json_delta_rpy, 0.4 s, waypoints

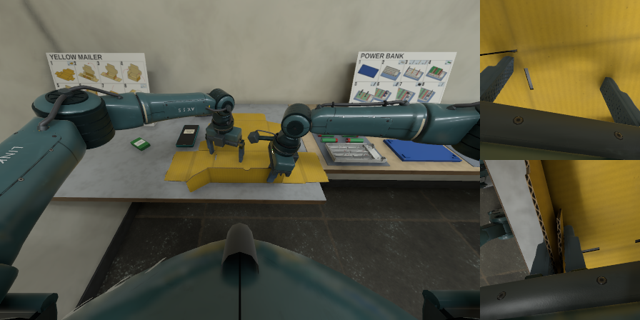R 429 -97 32, 1 15 -99, 100 -2 1, 11. L 546 52 15, 1 -1 -100, -36 -93 0, 110. Base. Head 0 46. Camera 110 0 435, 70 0 -72, 0 -100 0

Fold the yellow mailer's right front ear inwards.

{"right": {"position": {"x": -22.9, "y": 0.2, "z": -1.2}, "rotation": {"roll": 0.0, "pitch": 0.1, "yaw": 0.0}}, "left": {"position": {"x": -24.8, "y": 1.0, "z": -3.0}, "rotation": {"roll": 0.1, "pitch": 0.2, "yaw": -0.1}}}
